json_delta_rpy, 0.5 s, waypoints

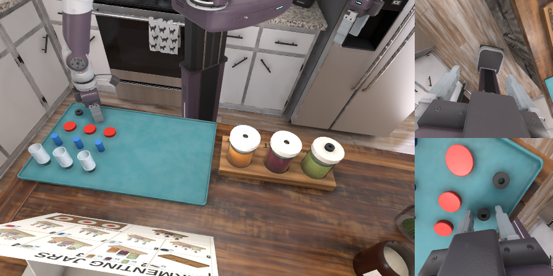R -30 -595 24, 0 0 -100, -98 22 0, 46. L 384 151 300, 0 0 -100, 0 -100 0, 94. Base. Camera 664 -715 641, -46 45 -76, 63 77 8

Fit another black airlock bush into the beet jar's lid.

{"right": {"position": {"x": -0.4, "y": 0.1, "z": 0.4}, "rotation": {"roll": -0.4, "pitch": 0.1, "yaw": 0.6}, "grip": 0.15}, "left": {"position": {"x": 0.2, "y": 0.3, "z": -0.1}}, "base": {"forward": -0.1, "left": -0.1, "turn_left": 0.0}}
